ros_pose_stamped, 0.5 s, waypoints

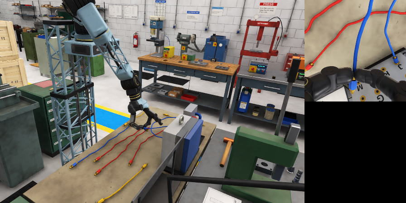R 568 -217 142, 34 -2 -94, 64 74 22, 0, tips 0 -15 158, 30 102 173, 0 8 161, -30 95 176. Base. Camera 925 -1160 746, -29 87 -40, 94 34 5
pose: {position: {x: 0.5677, y: -0.2175, z: 0.1423}, orientation: {x: 0.359, y: 0.917, z: 0.053, w: 0.163}}
gripper: {position: 0.0000}
thumb: {thumb_x: 0.0000, thumb_y: -0.0150, thumb_z: 0.1582}
index: {index_x: 0.0303, index_y: 0.1024, index_z: 0.1733}
middle: {middle_x: 0.0000, middle_y: 0.0081, middle_z: 0.1606}
ring: {ring_x: -0.0303, ring_y: 0.0949, ring_z: 0.1760}
base: {forward: 0.0000, left: 0.0000, turn_left: 0.000}

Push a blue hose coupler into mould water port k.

pose: {position: {x: 0.6079, y: -0.1817, z: 0.1123}, orientation: {x: 0.195, y: 0.963, z: 0.119, w: 0.143}}
gripper: {position: 0.0007}
thumb: {thumb_x: 0.0000, thumb_y: -0.0057, thumb_z: 0.1528}
index: {index_x: 0.0303, index_y: 0.1021, index_z: 0.1735}
middle: {middle_x: 0.0000, middle_y: -0.0071, middle_z: 0.1512}
base: {forward: 0.0001, left: 0.0000, turn_left: -0.001}
